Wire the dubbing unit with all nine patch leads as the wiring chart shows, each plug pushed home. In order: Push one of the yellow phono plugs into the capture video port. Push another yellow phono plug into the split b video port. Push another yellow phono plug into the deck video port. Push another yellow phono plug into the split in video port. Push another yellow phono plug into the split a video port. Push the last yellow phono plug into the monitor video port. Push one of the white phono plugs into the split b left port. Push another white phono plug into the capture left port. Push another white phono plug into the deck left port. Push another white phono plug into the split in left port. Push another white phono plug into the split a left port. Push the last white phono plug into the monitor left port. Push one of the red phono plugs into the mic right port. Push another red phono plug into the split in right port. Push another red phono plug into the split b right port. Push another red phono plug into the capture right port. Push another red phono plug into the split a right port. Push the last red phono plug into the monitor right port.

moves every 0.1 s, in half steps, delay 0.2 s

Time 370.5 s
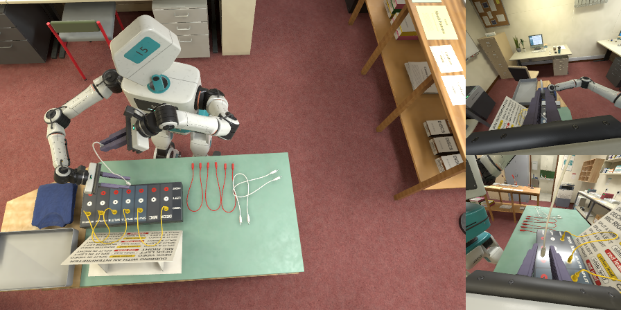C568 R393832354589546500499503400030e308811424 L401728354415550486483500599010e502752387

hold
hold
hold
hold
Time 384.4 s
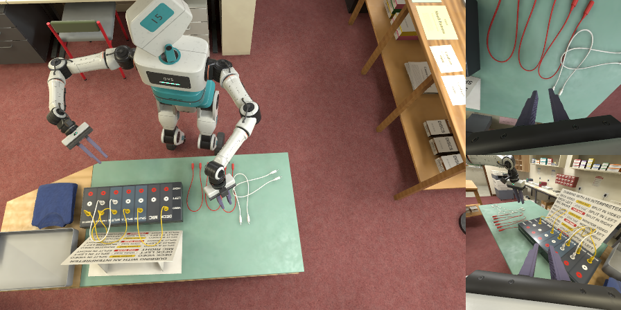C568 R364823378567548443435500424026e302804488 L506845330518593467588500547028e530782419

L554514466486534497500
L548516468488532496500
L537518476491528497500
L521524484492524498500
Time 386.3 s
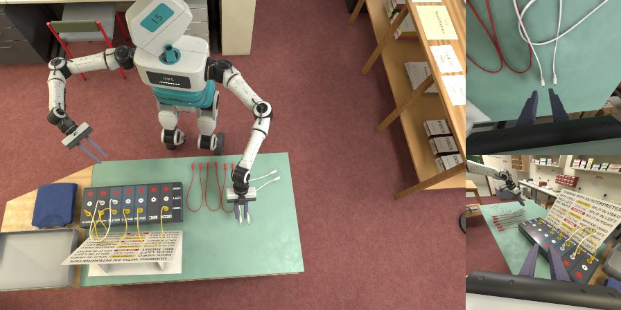C568 R364823378567548443435500424026e302804488 L520863320504587450600500508028e542794424

L498528501
L500514500
hold
hold
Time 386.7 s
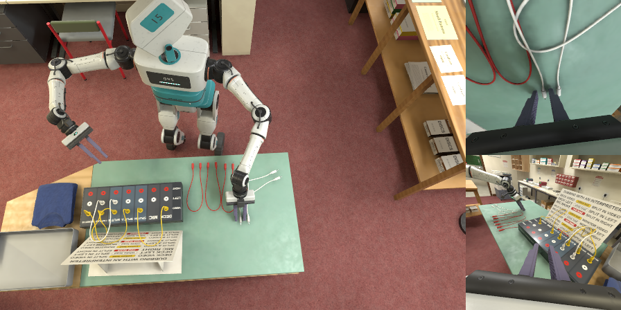C568 R364823378567548443435500424026e302804488 L520869320504587450600500508028e542797423

L500504500500500500471
hold
hold
hold
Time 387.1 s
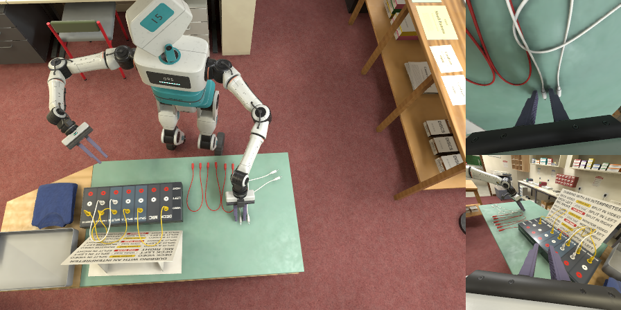C568 R364823378567548443435500424026e302804488 L520869320504586450600500508028e542797423

hold
hold
hold
hold
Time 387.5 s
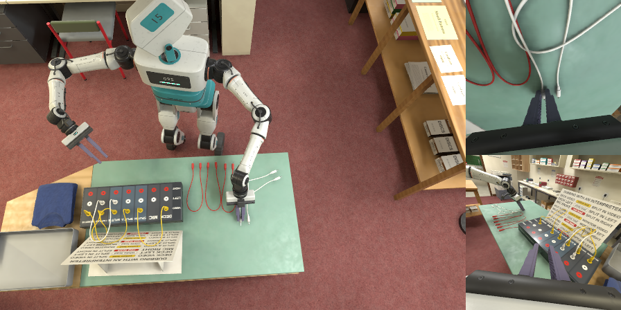C568 R364823378567548443435500424026e302804488 L520869320504586450600500508010e542797423

L500494500
L500484500
L502470499
L504466502500496500500
L509470506503492501500
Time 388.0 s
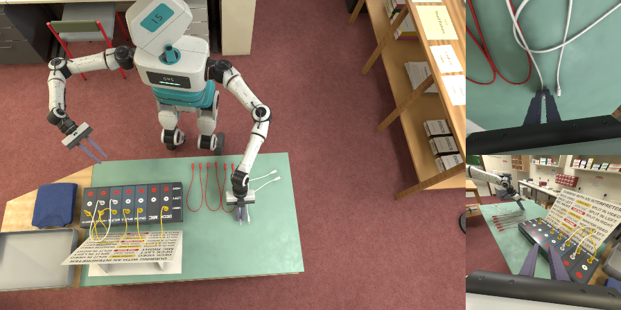C568 R364823378567548443435500424026e302804488 L520866320504587450600501508010e543796424

L514478510504488499500
L515482512504484499500
L516486513506482501500e496480501
L514482517506482501500e497482499
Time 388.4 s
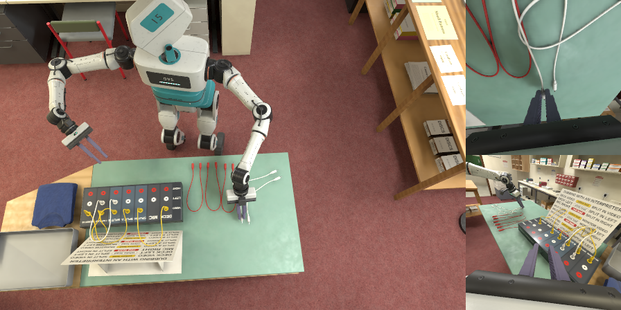C568 R364823378567548443435500424026e302804488 L522861322507588452599500515010e543793424

L512476521508480502500e497486499
L512474526509478503500e497486499
L512472528509476503500e497480502
L512470533512472504500
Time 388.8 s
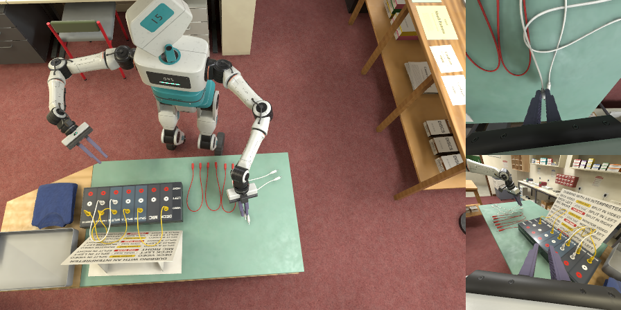C568 R364823378567548443435500424026e302803488 L526856327513590459595501532011e542789425

L510468537513468506500
L507466539514468507500
L500462540514468507500
L493460543514468510500
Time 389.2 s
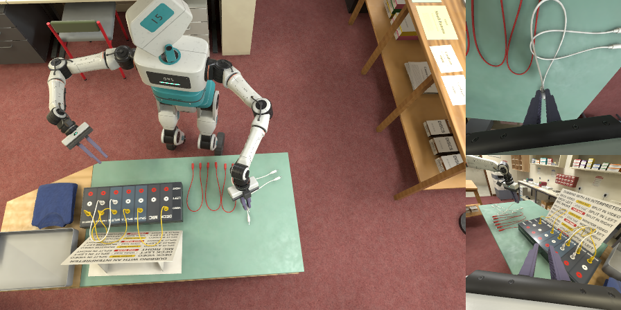C568 R364823378567548443435500424026e302804488 L528849334517594471585501553011e541785425

L491458544515470512500
L487456545516470513500
L479452545514470514500
L470446546514470514500
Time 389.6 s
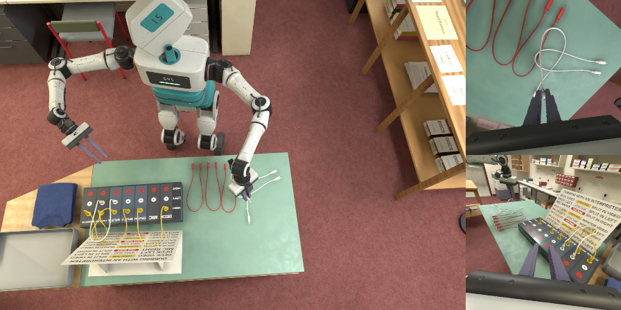C568 R364823378567548443435500424026e302804488 L527840343515598484572501570011e540781425

L464440543514472517500
L461440543512472518500
L458438542513472520500
L454434540512472521500
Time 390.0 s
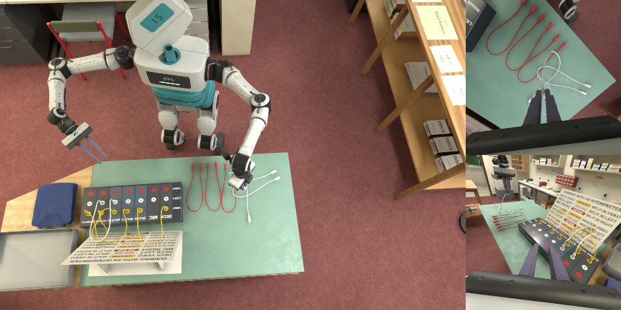C568 R364823378567548443435500424026e302804488 L519826354503600497551501586011e539776426

L449430536510474522500
L448426534510474522500
L446422531509474525500
L441420527508476526500
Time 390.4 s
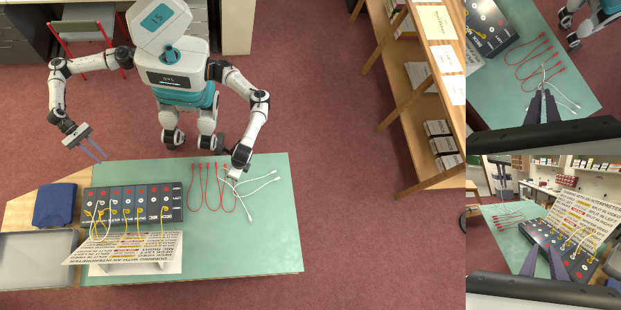C568 R364823378567548443435500424026e302804488 L508810363486599504532500595011e537771427

R503500501 L440418525507476524500e491474511
R512500504500496500500 L441416523505476526500e494470516
R527498508500492500506 L441414523503476527500e497476514
R549496513500488500500 L443412519502476528500e498480511
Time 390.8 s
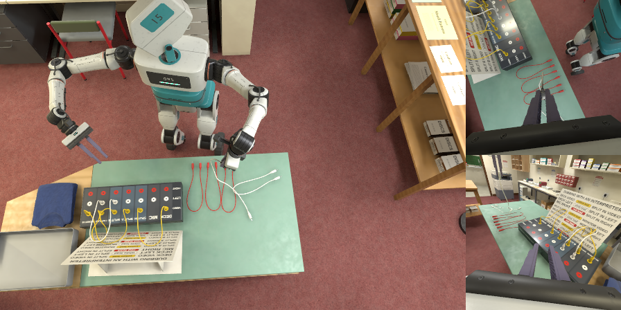C568 R364823378567548443435500424026e302804488 L496794368469595505515500599011e535765429

R569496517500482500510 L445408515502478528500e494478513
R580496519500480500500 L447404514500478529500
R584496521500478500504 L447404511499478527500
R585494523501476502500 L449402510497480528500
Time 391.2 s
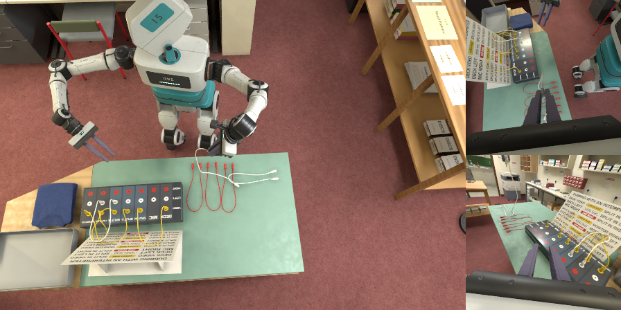C568 R379822382574548453446500416036e303804483 L482771372447585497495500600011e534760432

R586494522501476502503 L449402510494480528500
R586496522500478500500 L452404508494478528500
R586498525500478500500 L457410507495480525500
R583498524500478500500 L463424505494484523500
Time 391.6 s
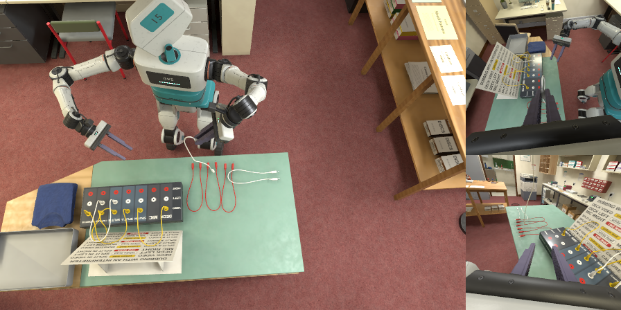C568 R399821387581549467462500408043e307805472 L471749374432572485478500598011e532755435

R583498524500478500500e527494451 L469442504494486521500
R585500523500478500500 L478458503495488518500e519496518
R584500521500478500500 L481468503496490515500e522498519
R582500522500478500500 L482472502494490513500e520504513
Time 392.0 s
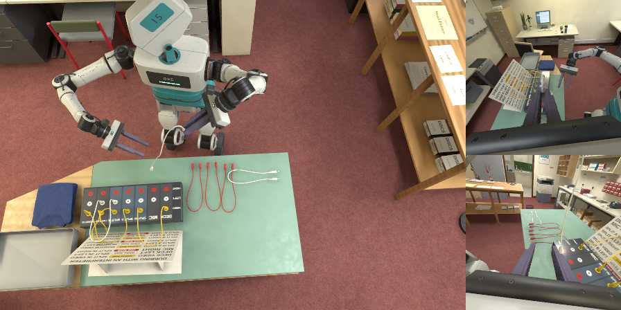C568 R415821391584549479476500403043e314804461 L464737376425562475469500595011e533752438

R576500521500478500500 L482476502493490512500
R563498518500482500500 L485476503495492511500
R549498516500488500500 L487480502497494509500
R532500508500492500500 L493490500497496507500
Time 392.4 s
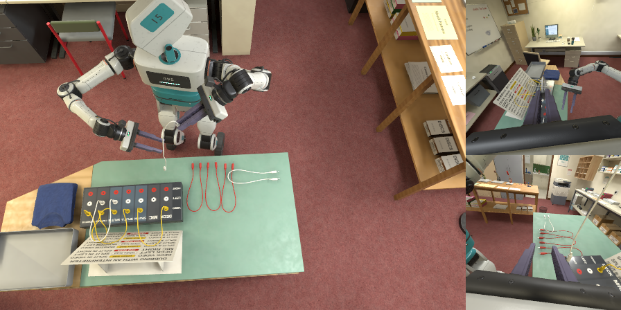C568 R433821396587550494493500400043e323804450 L460731376422553467461500592011e537752441

R517500503
R507500503
L498500501
hold
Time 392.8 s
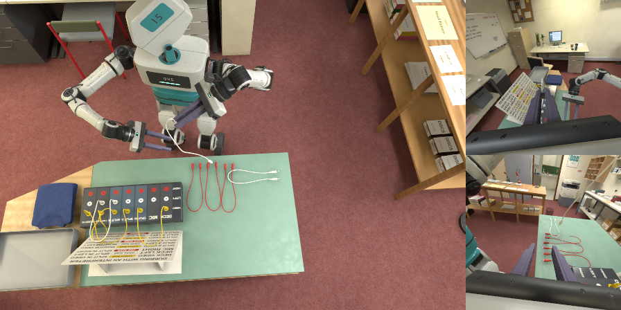C568 R439821398587550498498500400043e326804447 L459729376421549464459500591010e538753441

hold
hold
hold
R500500500500498500500
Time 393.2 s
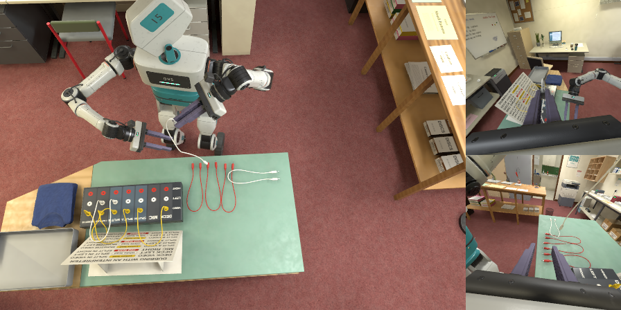C568 R439821398587550498498500400043e325804447 L459729376421550464459500591010e538753441

L499500498
hold
hold
hold
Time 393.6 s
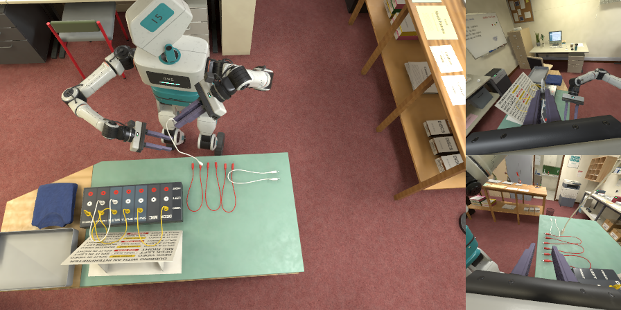C568 R439821398587550499499500400043e326804447 L459729376421550464459500591010e538753441

hold
hold
hold
hold
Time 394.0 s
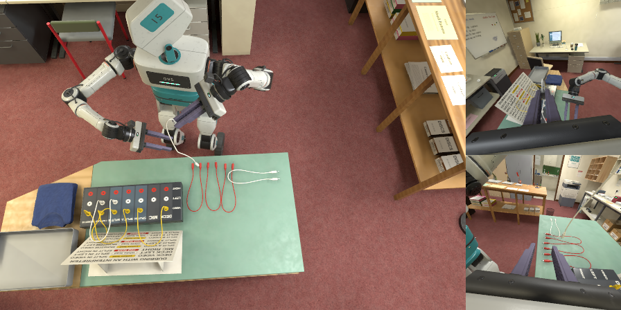C568 R439821398587550499499500400043e326804447 L459729376421550464459500591010e538753441

hold
hold
hold
hold
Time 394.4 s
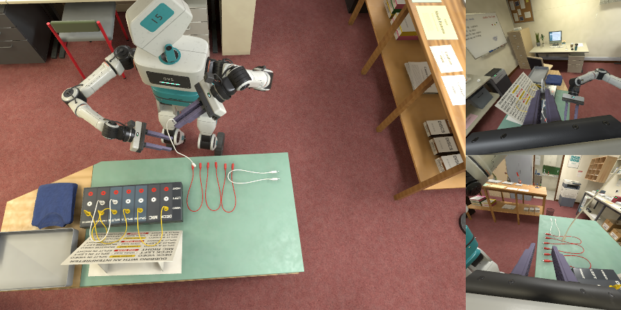C568 R439821398587550499499500400043e326804447 L459729376421550464459500591010e538753441

hold
hold
hold
hold
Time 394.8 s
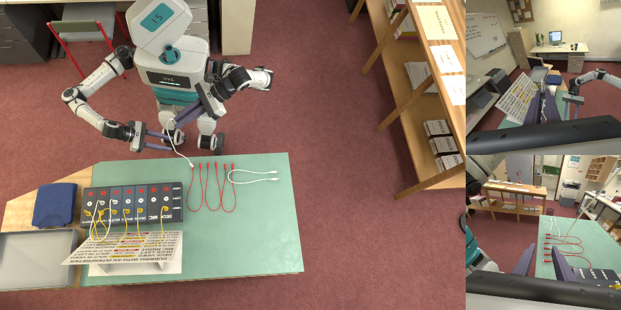C568 R439821398587550499499500400043e326804447 L459729376421550464459500591010e538753441

hold
hold
hold
hold
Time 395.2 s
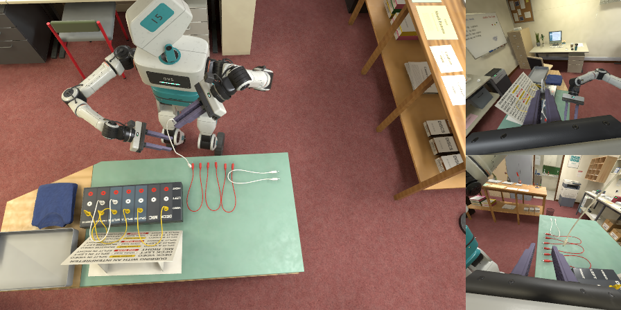C568 R439821398587550499499500400043e326804447 L459729376421550464459500591010e538753441

hold
hold
hold
hold
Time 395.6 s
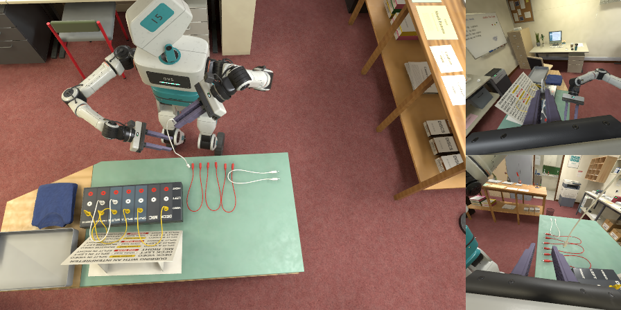C568 R439821398587550499499500400043e326804447 L459729376421550464459500591010e538753441

hold
hold
hold
hold
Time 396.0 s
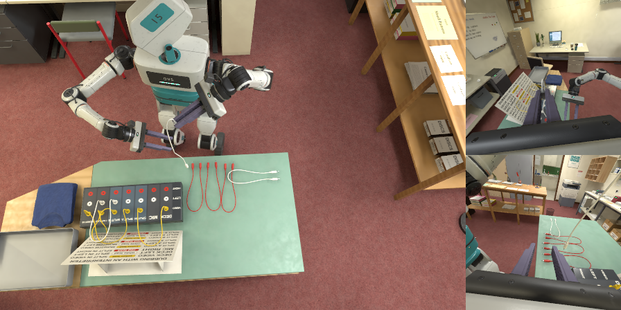C568 R439821398587550499499500400043e326804447 L459729376421550464459500591010e538753441

hold
hold
hold
hold
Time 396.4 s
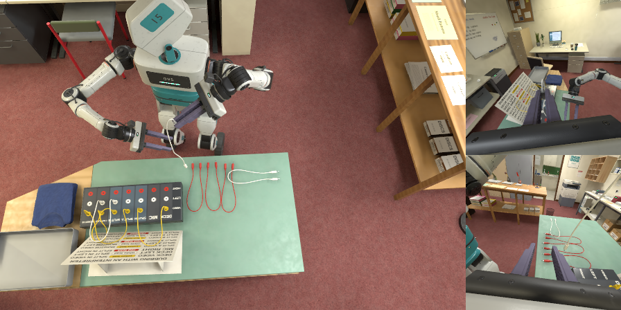C568 R439821398587550499499500400043e326804447 L459729376421550464459500591010e538753441

hold
hold
hold
hold
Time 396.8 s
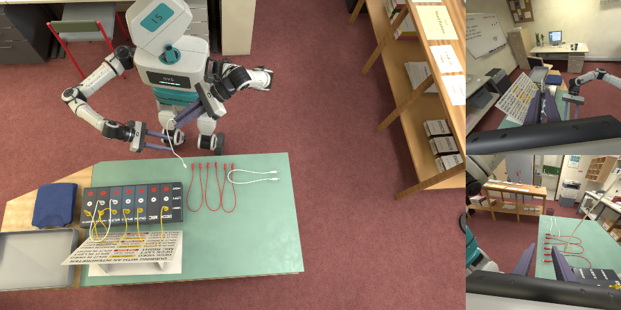C568 R439821398587550499499500400043e326804447 L459729376421550464459500591010e538753441

hold
hold
hold
hold
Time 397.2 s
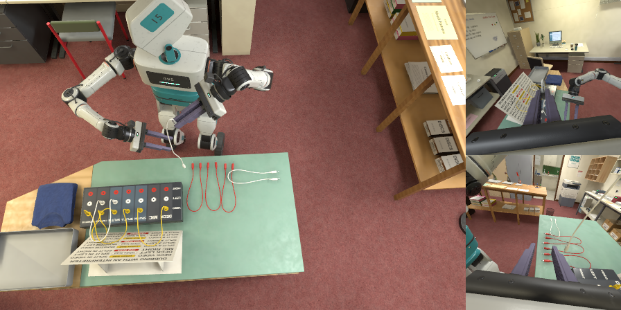C568 R439821398587550499499500400043e326804447 L459729376421550464459500591010e538753441

hold
hold
hold
hold
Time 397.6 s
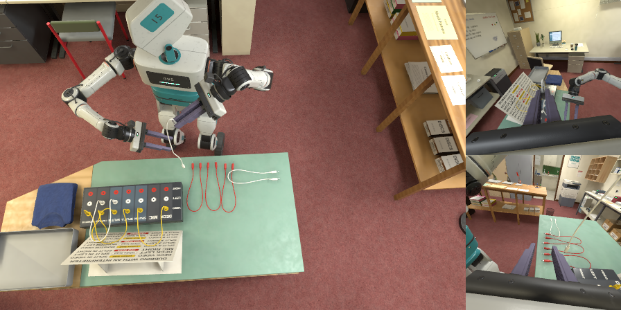C568 R439821398587550499499500400043e326804447 L459729376421550464459500591010e538753441

hold
hold
hold
hold
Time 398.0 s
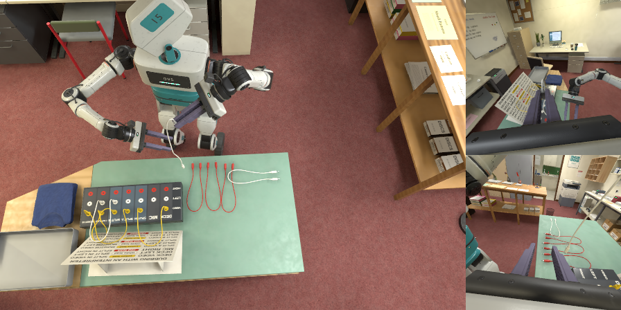C568 R439821398587550499499500400043e326804447 L459729376421550464459500591010e538753441

R502504484499500498500
R505510463498500497500
R510516438498500497500
R513520422498500494500
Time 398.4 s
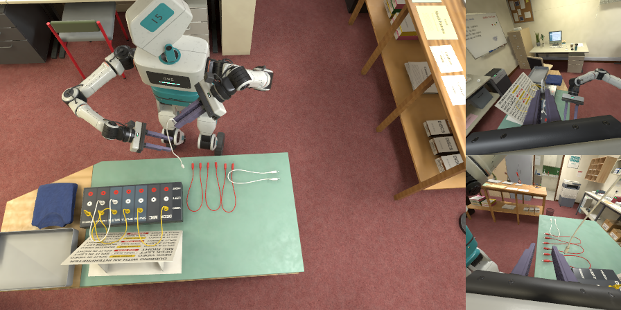C568 R439821395587549499499500400043e328806445 L459729376421550464459500591010e538753441

R517522424498500494500
R518520437497502495500
R518514462 L500500500
R515510483
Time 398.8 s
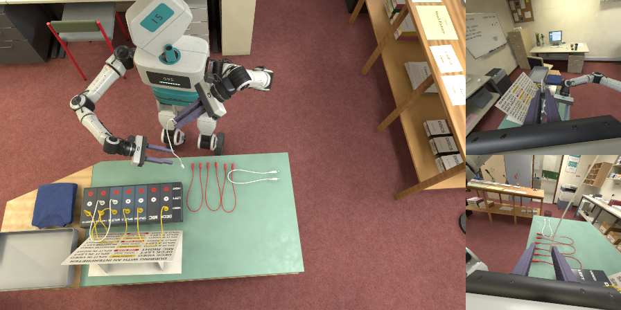C568 R443826378589545498499498400043e338810438 L459729376421550464459500591010e538753441

R510508493
hold
R503500501
hold
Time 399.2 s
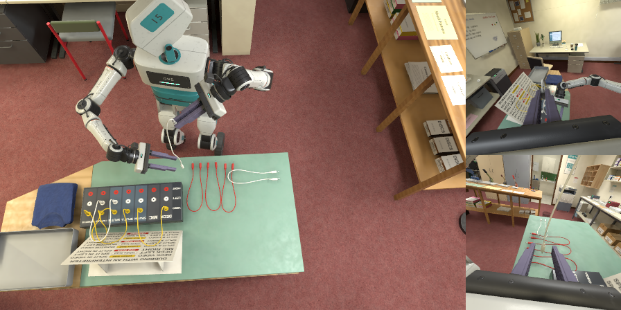C568 R445828376589545498499498400043e341811437 L459729376421550464459500591010e538753441

R500500500
hold
hold
hold
R507504500500500500497
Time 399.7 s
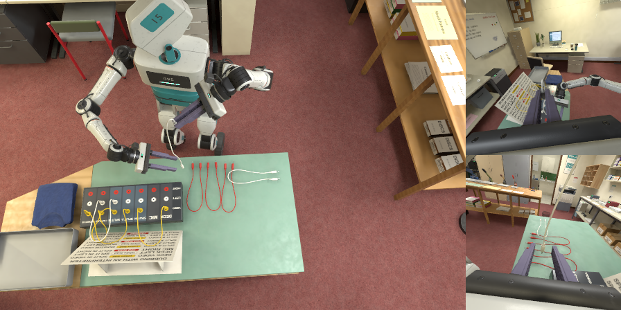C568 R445828376589545497498497400043e341811437 L459729376421550464459500591010e538753441

R516508499500500500490
R525514498
R528518498501500502490
R526516500
R518510498
